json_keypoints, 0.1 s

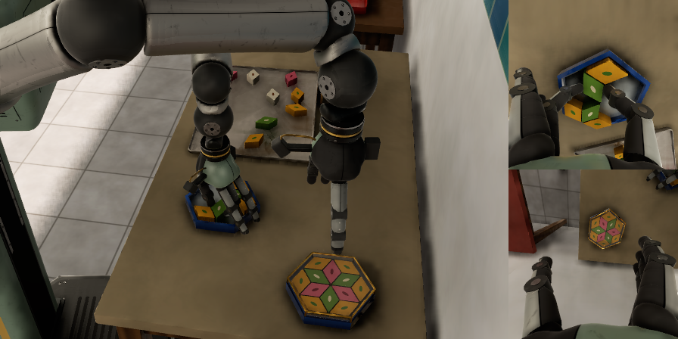R 630 -342 1092, 0 0 -100, 0 100 0, 126, tips 0 -75 145, 23 74 147, 0 74 147, -23 74 147. L 441 -74 838, 1 0 -100, -76 65 -1, 29, tips 0 24 145, 23 -92 138, 0 -23 147, -23 -84 142. Base. Camera 489 -1002 1741, 2 76 -65, 100 -3 0
{"right": {"points": [630.2, -341.7, 1211.6, 630.0, -414.7, 1091.6, 630.1, -268.6, 1091.6], "thumb": [0.0, -75.3, 145.1], "index": [23.0, 73.6, 146.7], "middle": [0.0, 73.6, 146.7], "ring": [-23.0, 73.6, 146.7]}, "left": {"points": [440.1, -73.3, 957.6, 422.8, -57.8, 837.3, 459.8, -89.8, 837.8], "thumb": [0.0, 24.1, 145.1], "index": [23.0, -91.6, 138.3], "middle": [0.0, -22.5, 146.8], "ring": [-23.0, -84.4, 142.3]}, "base": [0.0, 0.0, 0.000]}

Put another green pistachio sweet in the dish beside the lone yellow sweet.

{"right": {"points": [630.3, -341.9, 1211.5, 630.1, -414.9, 1091.4, 630.1, -268.8, 1091.5]}, "left": {"points": [439.8, -72.8, 957.6, 421.6, -56.4, 837.3, 460.5, -90.0, 837.9], "thumb": [0.0, 25.0, 145.1], "index": [23.0, -91.6, 138.5], "middle": [0.0, -23.5, 146.7], "ring": [-23.0, -84.3, 142.3]}, "base": [-0.1, 0.0, 0.000]}
